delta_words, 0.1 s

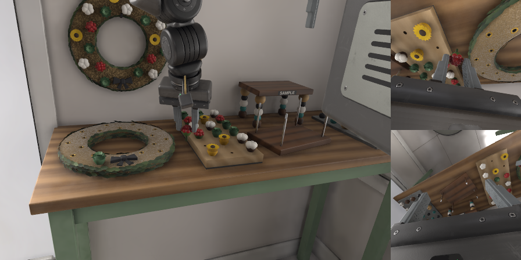R 289 -6 602, 0 100 0, -100 0 -8, 110. L -8 243 640, 6 94 34, -98 0 18, 28. Camera 328, 2 37 93, 100 -5 0

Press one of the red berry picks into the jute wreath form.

R left 1 tipaway 0 L left 55 up 3 near 16 tipaway 0 close 9
